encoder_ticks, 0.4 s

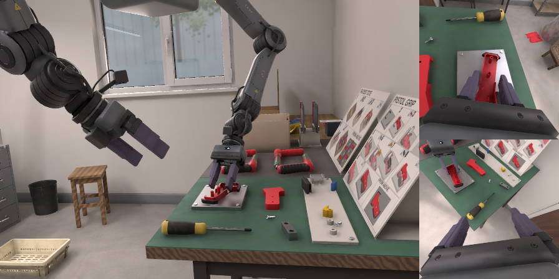R joints -25 92 -59 114 22 13 -164, 205 -363 208, 43 56 -71, 90 -34 28, 94. L joints 41 25 -126 85 8 -6 -143, 196 -24 43, -1 -71 -71, -100 1 0, 44. Torso joints 648. Base. Camera 638 -922 350, -46 87 -17, 89 45 -6
1768,3096,1380,3347,2294,2195,180,94,2512,2329,612,3017,2136,1980,425,44,648,0,0,2048

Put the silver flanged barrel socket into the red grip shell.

1768,3096,1380,3347,2293,2194,180,94,2597,2429,621,3161,2100,1948,444,44,648,0,0,2048
